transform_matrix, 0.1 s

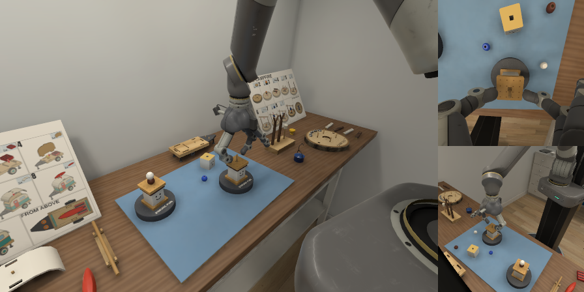R 562 -2 916, 0 0 -100, 28 -96 0, 45, tips 0 -37 160, 30 125 157, 0 32 161, -30 124 157. Base. Camera 48 324 1297, 78 -39 -49, -45 -89 0
matrix: 0.959 0.283 0.002 0.562 0.283 -0.959 -0.001 -0.002 0.002 0.002 -1.000 0.916; gripper: 0.045; thumb: 0.000 -0.037 0.160; index: 0.030 0.125 0.157; middle: 0.000 0.032 0.161; ring: -0.030 0.124 0.157
base: 0.000 0.000 0.000

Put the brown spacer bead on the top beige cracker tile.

matrix: 0.971 0.239 0.021 0.590 0.240 -0.971 -0.003 -0.008 0.019 0.008 -1.000 0.926; gripper: 0.042; thumb: 0.000 -0.035 0.158; index: 0.030 0.124 0.157; middle: 0.000 0.029 0.160
